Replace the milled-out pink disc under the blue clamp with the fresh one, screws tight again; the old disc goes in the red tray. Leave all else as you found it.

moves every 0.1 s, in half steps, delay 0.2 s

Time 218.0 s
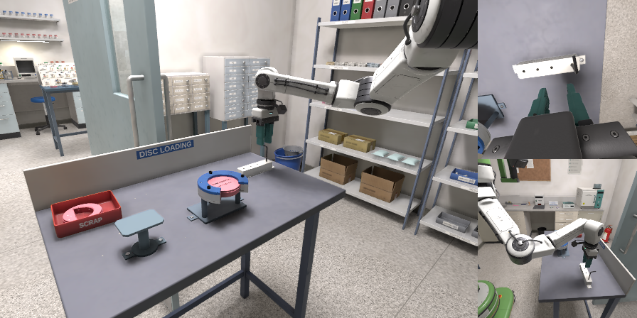C522 R531586500499600499571501570033e602534452

R504498509
hold
hold
R499516502
R496532502500498500500
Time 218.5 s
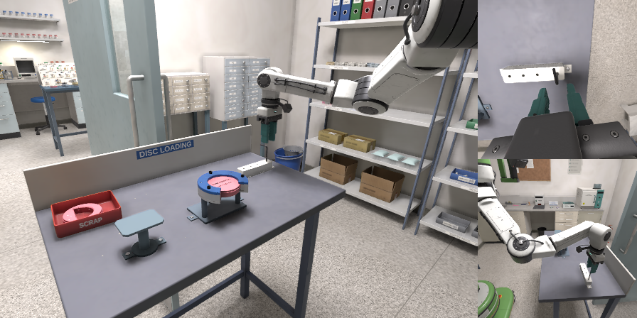C522 R533586505500600499568501573033e601534452

R496542502
R499540502
R500534500
R499524497
R501512498
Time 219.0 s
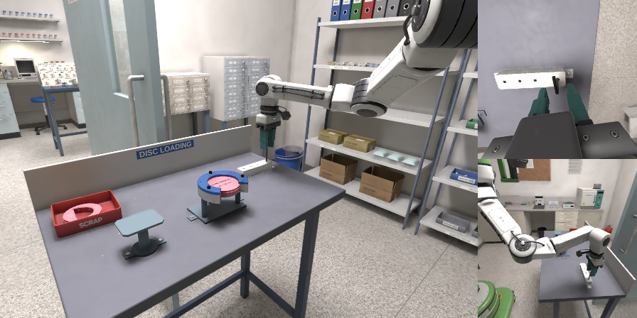C522 R533595506500600499568501574033e599536451

hold
R500500500
R500500500500500500468
hold
R500498500
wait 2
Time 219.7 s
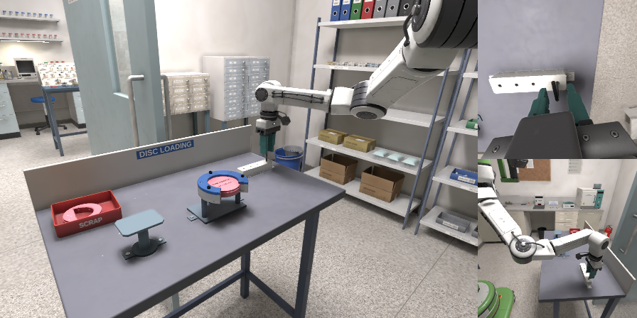C522 R533598506500600499568501574033e599537451

hold
hold
hold
hold
hold
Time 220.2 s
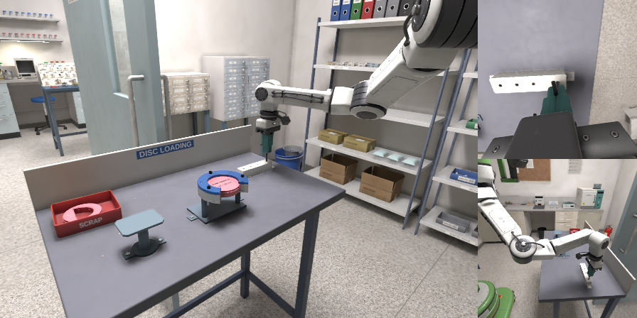C522 R533597506500600499568501574004e599537451

R500474500
R499448497
R499432494
R495434485498496499500
R486442465500476500500
R476456445500450500500
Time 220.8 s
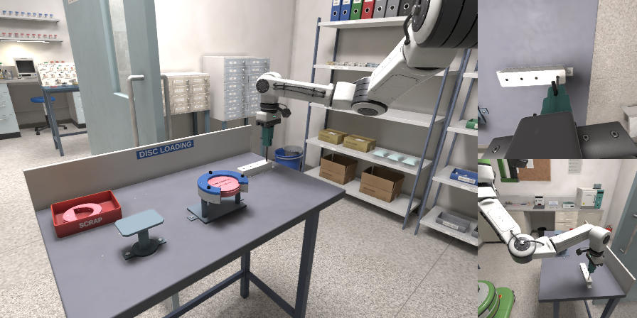C522 R532587505500600500567501574004e601533453

R470470432500424500500e508494503
R467478428500408500500e502498501
R471484430498402499500e496510495
R474484436498400499500e494504499
R475486442500400500500e497490505
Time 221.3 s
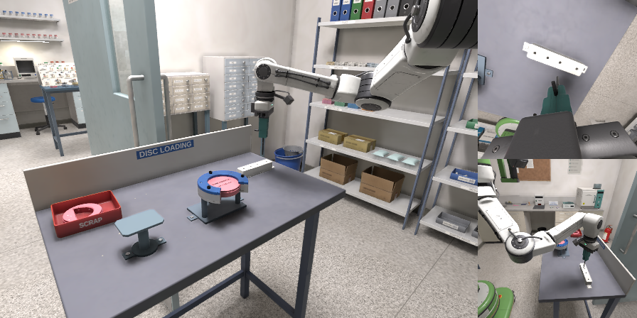C522 R525577489500600500514500599004e602532453

R476484445500400500500e493500500
R477486446500400500500e491504499
R477488446500398500500e492492505
R478486448500398500500e487500501
R478488448500398500500e486502500
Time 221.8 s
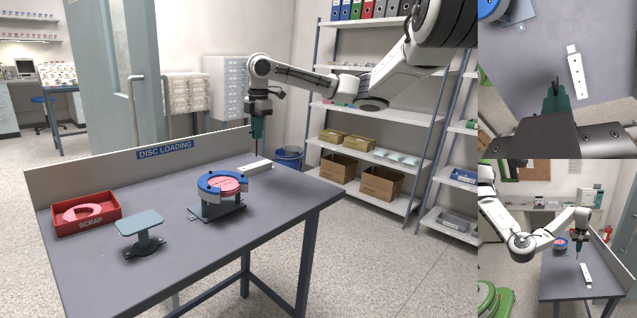C522 R519574474501600501429500571004e601531454

R478488448500400500500e487490506
R478486448498400499500e482498503
R477486446498398499500e476502501
R475486442500398500500e479488508
R474484439499400502500e474492505
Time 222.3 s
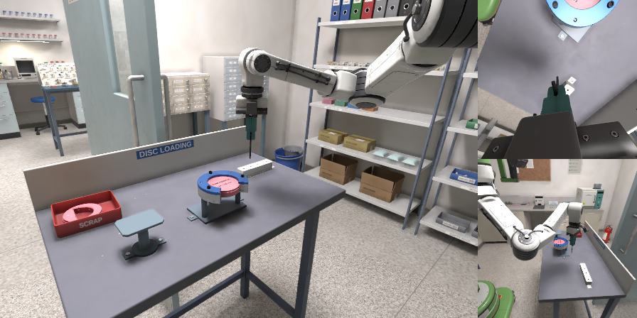C522 R513571460500600500401500486004e596531454

R472484435497402501500e468502499
R469486429498406499500e457496501
R468486426500416500500e458484507
R474490436500440500500e464486506
R480496452500464500500
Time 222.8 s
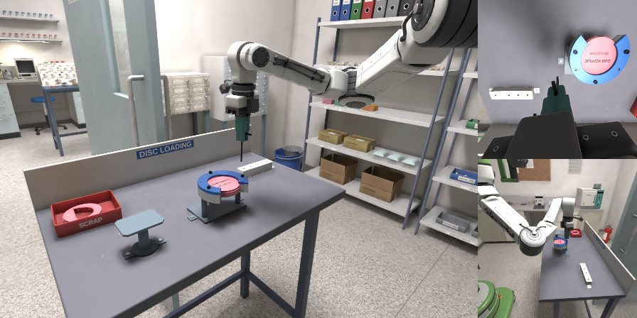C522 R505567443500600500449500414004e587528456

R490498475499482502500
hold
hold
hold
R518504486
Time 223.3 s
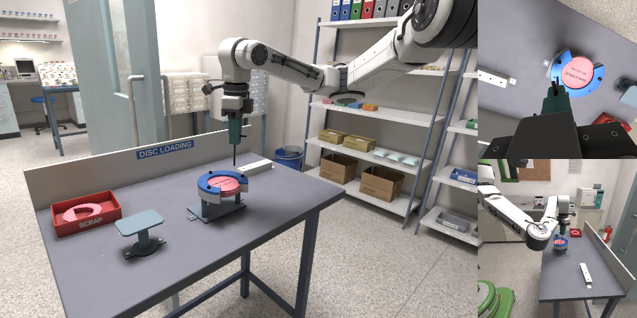C522 R502566435499600500472500404004e583527456

R536508473501502498500
R532518475
R517526485
R506526494
R503518499
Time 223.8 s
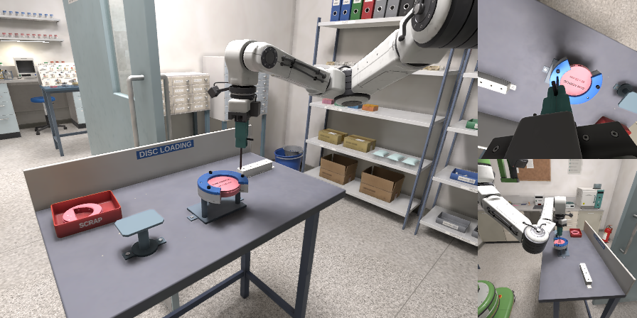C522 R507569430500600500471500404004e587530455

R502510501
hold
hold
R500502500
R502496501
hold
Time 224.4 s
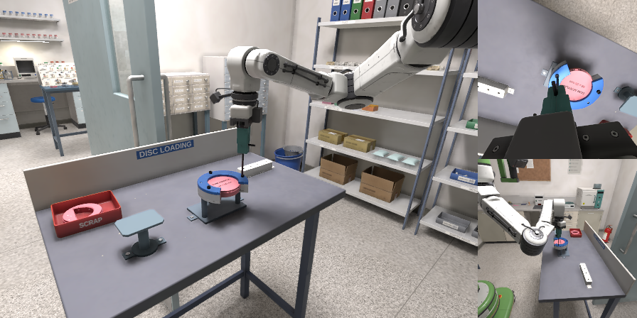C522 R508571430500600500471500404004e588531455

R502500501
R500508500
R500510500
R500506500
hold
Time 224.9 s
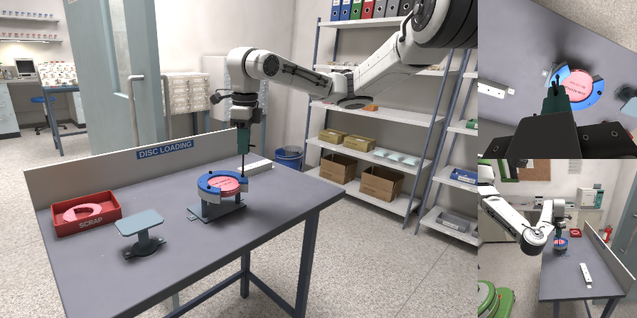C522 R508572430500600500471500404004e588531454

hold
R500502500500544500500e497526486
R500502500500590500500
R498502499500610500500
R498502499500612500500e497528482
R498502499500612500500e499518487
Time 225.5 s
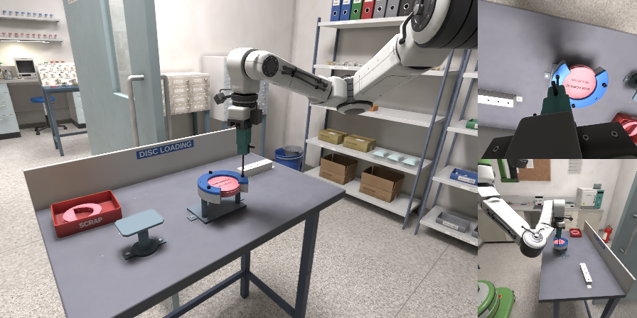C522 R508572430500600500435500424004e587537451

R500502500502612501500e500508496
R498502499502612501500e500508496
R498502499500612500500e501496503
R498502499500614500500
R500502500500614500500e500502500
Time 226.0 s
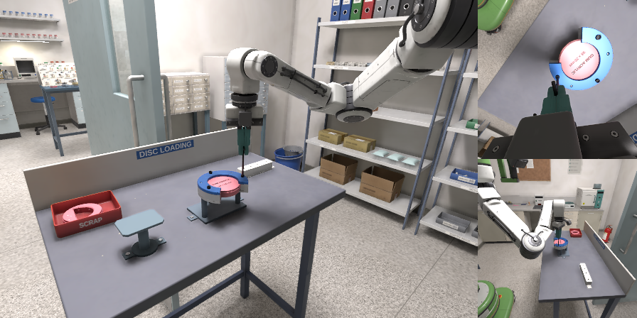C522 R508572430500600500401500514004e587539450

R500502500500612500500e502498501
R500502500500612500500e502494504
R500502500500612500500e498504496
R500502500500612500500e498502499
R500502500500612500500e499498502
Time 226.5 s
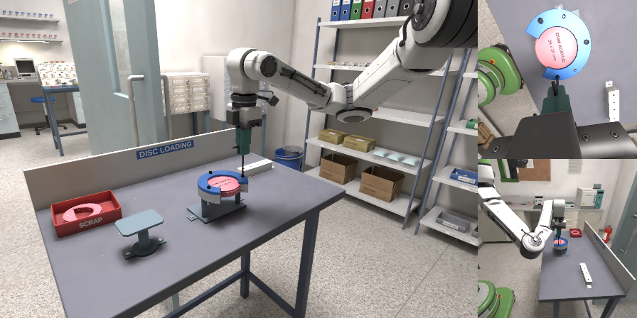C522 R507572430500600500460500592004e587540449

R500502500500612500500e498502499
R500502500500612500500e499502497
R500502500500612500500e499504497
R500502500500612500500e501496503
R500502500500610500500e499506497
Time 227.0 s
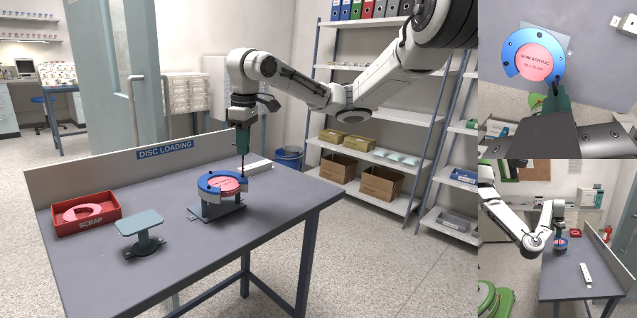C522 R507572430500600501557500582004e587540449

R502502501500610500500e501502498
R502502501500604500500e501508494
R500502500498568499500
R500502500498528499500
R500502500499508502500
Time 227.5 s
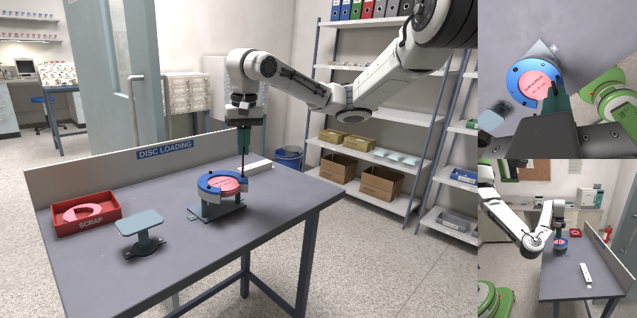C522 R508572430500600501600500502004e586541449

hold
hold
R500502500498492499500
R497498501498484499500
R494482501499486502500
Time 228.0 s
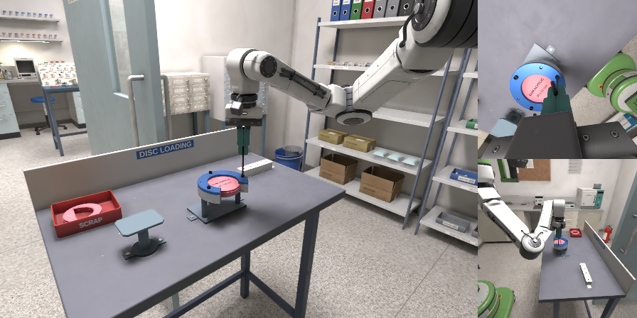C522 R508572430500600501600500497004e586541449

R492466502499488502500
R488468504502468501500
R485482505500440500500
R484492507500416500500
R484496507500402500500
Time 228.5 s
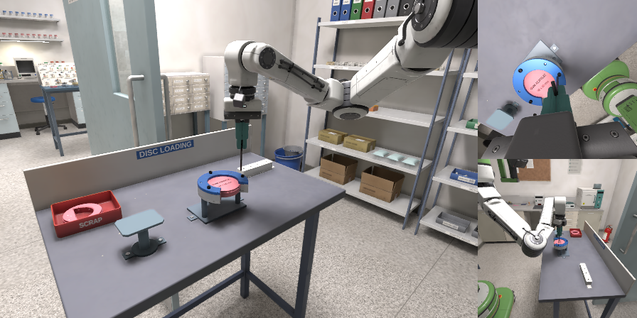C522 R505567431500600500598500519004e584535452

R484498507500398500500e490468515
R484498507500396500500e485492502
R485498505500396500500e489492503
R485500505500396500500e488496500
R487500506500396500500e488498500
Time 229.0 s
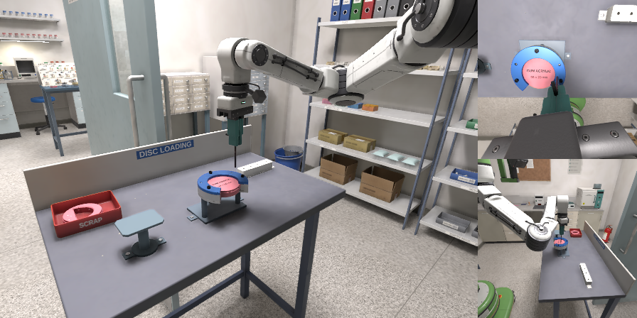C522 R501566433500600500546500589004e581528455

R488500504500396500500e490496501
R488498504500396500500e489502498
R487498506500396500500e490494501
R487500506500396500500e488504497
R487500506500394500500e488496500
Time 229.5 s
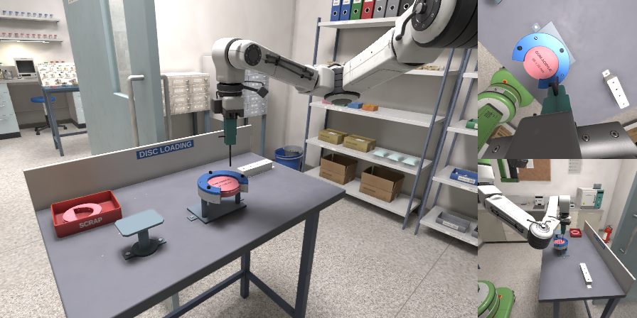C522 R498566434500600500463500593004e579528455

R486500503500394500500e488502497
R488498504500396500500e489500498
R488500504500396500500e488496500
R487498506500396500500e488500497
R485498505500396500500e488494500
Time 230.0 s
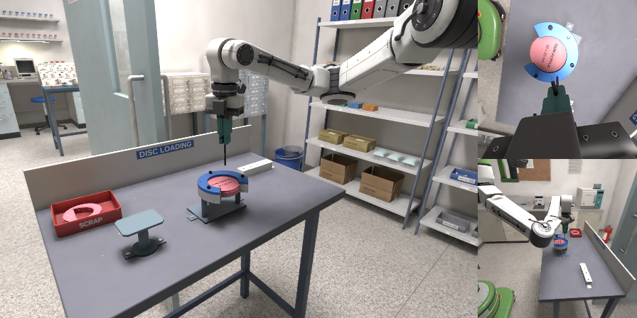C522 R494566436500600500401500514004e575527455

R484500507500396500500e486502496
R481498507500396500500e487496499
R480500506499400502500e486486503
R481498507499416502500e488484504
R484500507500438500500e487496499
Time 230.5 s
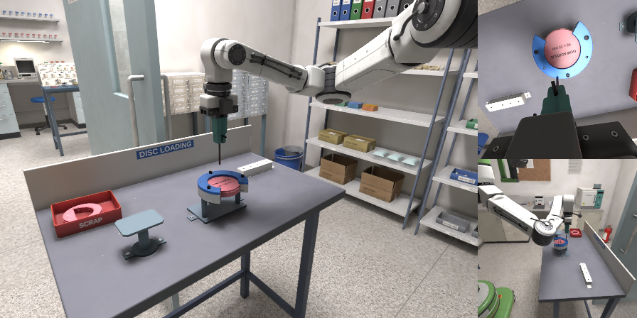C522 R490566437501600500424501435004e572527454

R489498503500466500500
hold
hold
R502500501
hold
